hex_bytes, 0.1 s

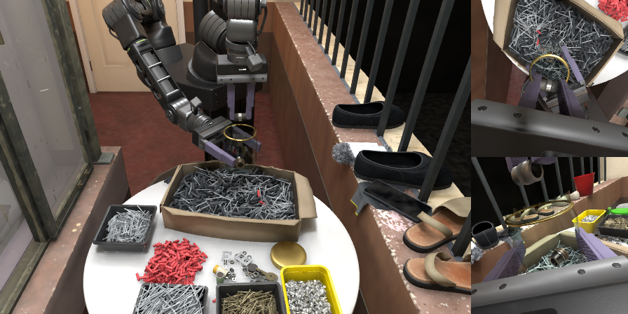R 26 529 799, 73 12 -68, -68 0 -73, 89. L 14 414 804, -1 99 12, -100 0 -9, 30. Camera 1397, 0 56 83, 100 -1 0

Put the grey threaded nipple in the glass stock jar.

8008008008008008004848008058B5800800800C17
